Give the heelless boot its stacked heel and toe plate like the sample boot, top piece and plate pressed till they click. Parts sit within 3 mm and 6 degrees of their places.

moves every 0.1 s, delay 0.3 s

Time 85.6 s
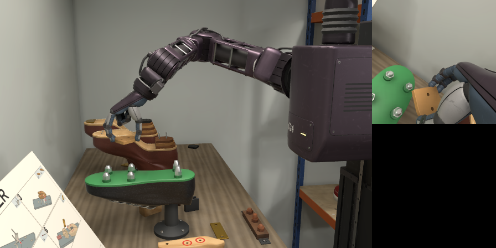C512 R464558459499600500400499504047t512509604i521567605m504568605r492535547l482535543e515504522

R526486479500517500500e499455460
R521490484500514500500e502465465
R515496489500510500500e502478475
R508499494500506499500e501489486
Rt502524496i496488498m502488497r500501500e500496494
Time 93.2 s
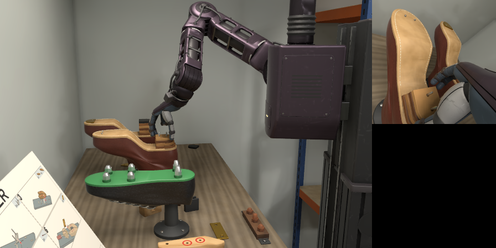C512 R483570511500600500424500565062t513502605i520576605m505577606r492534555l482533550e515483545

R491475526500502500500t500504500i500498500m500498500r499500500
R487487539500503500500t500512499i499493500m500493499r500500498l500500498
R483497548500504500500t500497500i500501500m501500500r500500501l500500501e522509530
R481501553501504500500i500501500m500501500l500500501e520512528
R481502553501504500500e518519530
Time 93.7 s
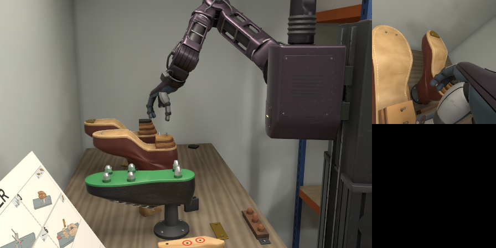C512 R480556519500600499426500567053t513508605i520573605m505573605r492534555l482533550e525476551

R481502552501504500500e516527531
R481502553501504501500e515531529
R481502555501504501500e513532525
R481502553500504501500e510528519
R481502552500504500500e506526514
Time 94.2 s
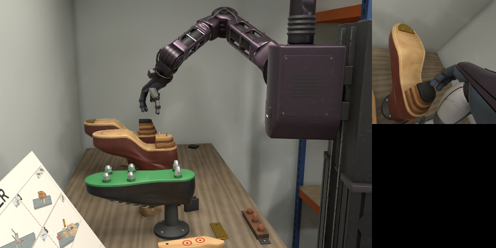C512 R470557546501600500431501572055t513505605i520573605m505573605r492534556l482533550e535485567

R481502553501504500500e503525511
R481502554501504501500e499522507
R481503552501504501500e494519503
R482506549501504501500e490518500
R484515540501503501500e488519498
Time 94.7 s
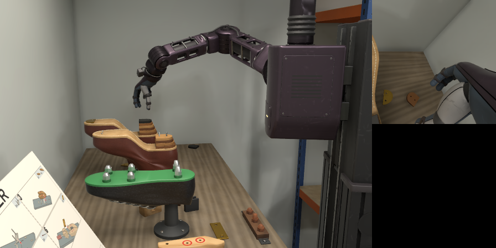C512 R460559575501600500436501577055t513505605i520573605m505573605r492534556l482533550e539499576

R489528527e489523499
R494541514500501501500
R497551505
R499554499
R500554497
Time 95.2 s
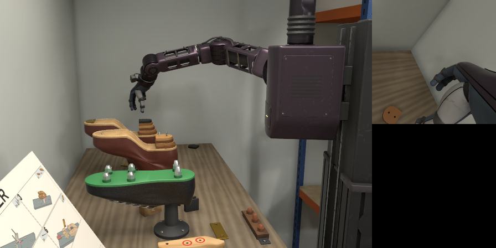C512 R453568597501600500440500580055t513505605i520573605m505573605r492534556l482533550e535509577

R500544498
R501532498
R501518498
hold
R500500499
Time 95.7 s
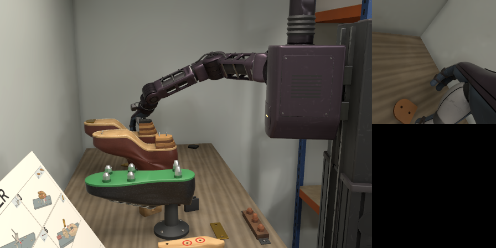C512 R452594597500600500440500580055t513505605i520573605m505573605r492534556l482533550e530522575

Re498498499
hold
hold
R501504499
R501509499
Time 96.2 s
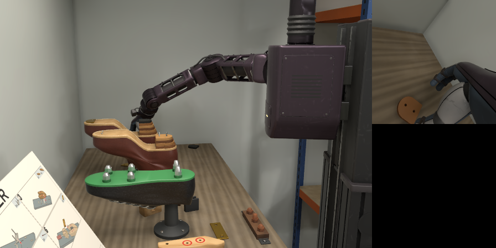C512 R452597597500600500440500580055t513505605i520573605m505573605r492534556l482533550e528525574

R500518499
R500525500501499500500
R500527500
R500526500500499500500
R500521500
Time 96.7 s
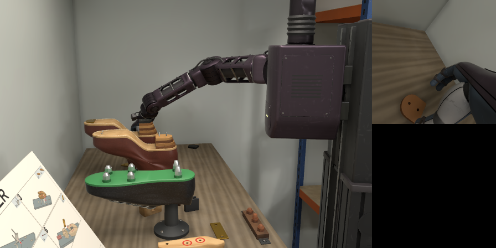C512 R452602597500600500440500580055t513505605i520573605m505573605r492534556l482533550e527527573

R501515499
R501508499
R501504499
hold
hold
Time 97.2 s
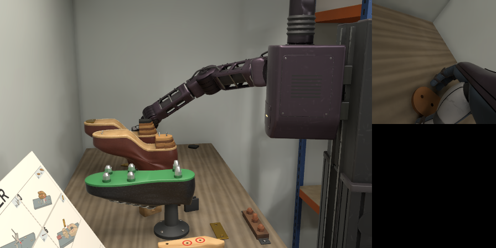C512 R452614598500600500439500579055t513505605i520573605m505573605r492534556l482533550e524535569

hold
Rt500511500i500489500m500488500
hold
Rt500511500i500489500m500488500
Rt500499500m500501500
Rt500507499i500497499m500497499r500500499l500500499
Rt501516497i499493498m500493498r500500497l500500498
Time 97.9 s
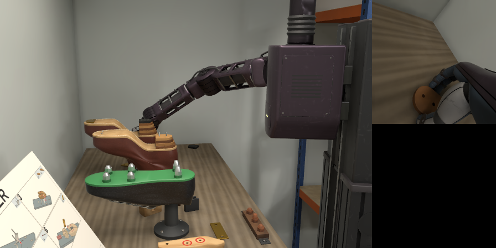C512 R452614598500600500439500579042t513511605i520566606m505565605r492534556l482533550e524535569

Rt502524495i499490498m500489497l501500498
Rl501500498
R500500499t502524495i499487498m500488497r500500498l501500498
Rr500500498
Rr500500498l500500498
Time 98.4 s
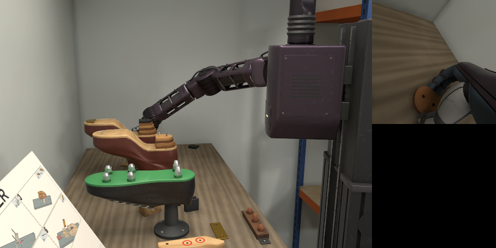C512 R452614598500600500439500579038t513513605i520564605m505564605r492534553l482533548e524535569

hold
Ri499488498r500500498l500500498
hold
R501498499
R501494499r500501498l500501499e499493501
R500483499
R500471499
R501459499
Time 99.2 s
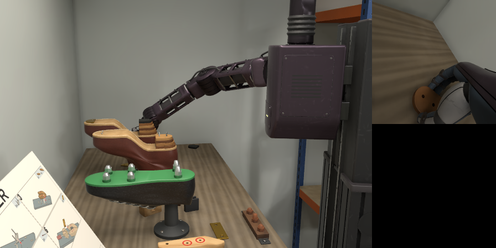C512 R452614598500600500439500579038t513512605i520563606m505563605r492534549l482533545e524535569

R501449499r499501499l500501499
R501444499
R501442498e513471508
R501442498e510471505
R501443498
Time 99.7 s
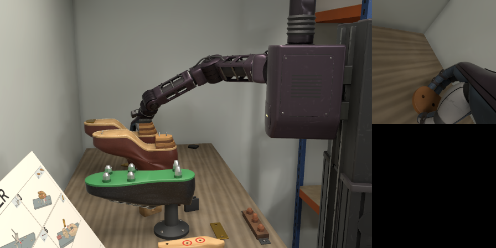C512 R452595598500600500439500579038t513512605i520563606m505563605r492535548l482534543e528525573

R501445498500499499500
R502450496500497500500
R503462491500493500500
R505475486500489500500
R507486481500485500500
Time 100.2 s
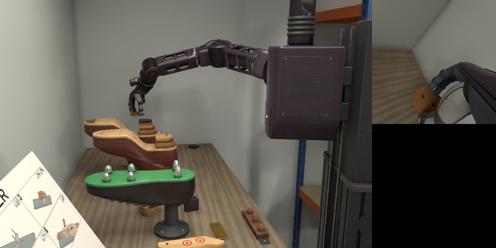C512 R452566597500600500438500579038t513512605i520563606m505563605r491536547l482535543e533512576

R508493478500482500500
R509496477500480500500
R509497477500480500500e514498506
R509497476500481500500e512498505
R508496476500481500500
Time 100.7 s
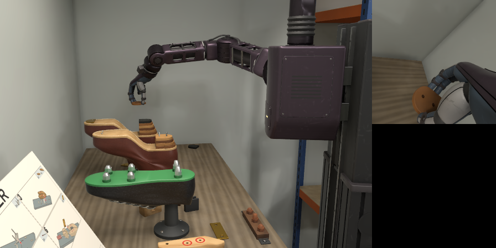C512 R454557590500600500423500564038t513512605i520563606m505563605r491536547l482535543e540508579

R508497477500481500500
R508497477500481500500
R509497477499481499500
R509496476499480499500
R508496477500481500500t503524494
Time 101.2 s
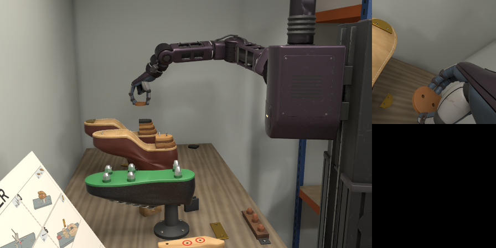C512 R459555577500600501405499531038t513512605i520563606m505563605r491536547l482535543e547508582

R508497477500481500500
R508497477500481500500
R508497476499481500500
R508497477499481500500
R509497477500481500500
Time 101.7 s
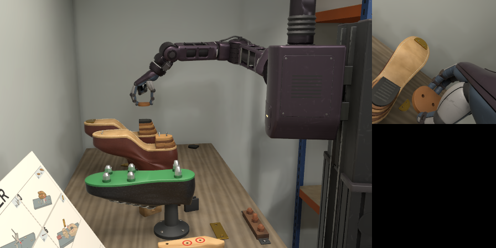C512 R463554566500600501400500496038t514513605i520563606m505563605r491536547l482535543e551510583

R509496476500480500500
R508497476500481499500e498497499
R508497477500481499500e495496498
R508496477500481500500
R508497477499481500500
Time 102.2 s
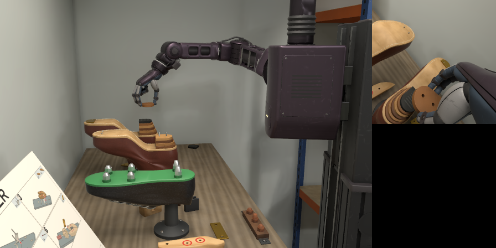C512 R467552554500600500407500462038t514513604i520563606m505563605r491536547l482535543e552511584

R508497477499481500500
R508497477500481499500
R508496476500481500500
R508497476500481500500
R509497477500480500500t501523495
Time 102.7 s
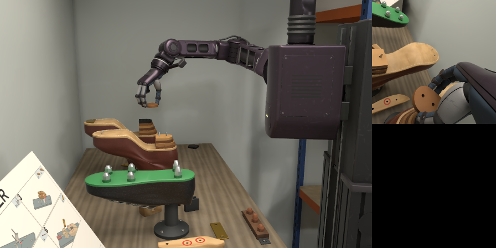C512 R471551543500600500426500433038t514513604i520563606m505563605r491536547l482535543e549510583

R509497477500480499500
R508497477500481499500e487496494
R508497476500481500500e488495494
R508496477499481500500e488496494
R508497477499481500500
